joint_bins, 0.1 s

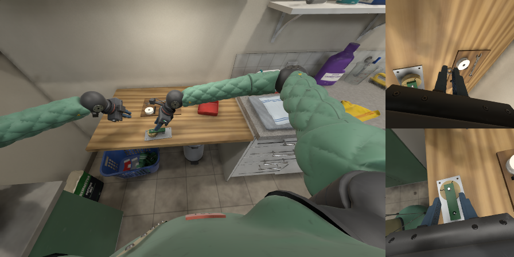R joints 81 36 -99 116 -101 44 -4, 652 71 81, 5 59 -81, 100 -9 0, 40. L joints 74 60 -87 120 -117 54 144, 743 217 111, 43 -33 -84, 87 -11 49, 12. Torso joints 733. Base. Camera 139 -16 628, 62 -15 -77, -23 -97 0

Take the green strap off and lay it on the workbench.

126 126 127 125 129 127 123 93 128 128 128 128 128 128 128 0 128 128 128 128
